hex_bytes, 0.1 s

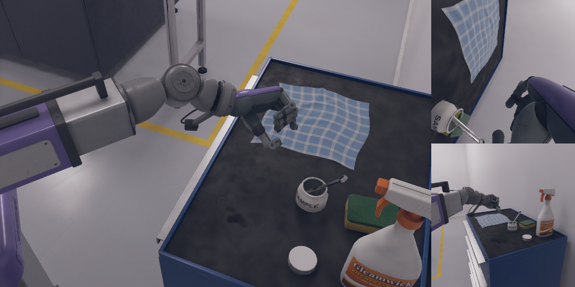R 141 567 561, 68 45 -57, 64 0 77, 20, tips 17 21 105, 17 75 105, 7 36 86, -9 31 79, -18 32 70. Camera 712, 0 72 69, 100 0 0

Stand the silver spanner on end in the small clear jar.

done
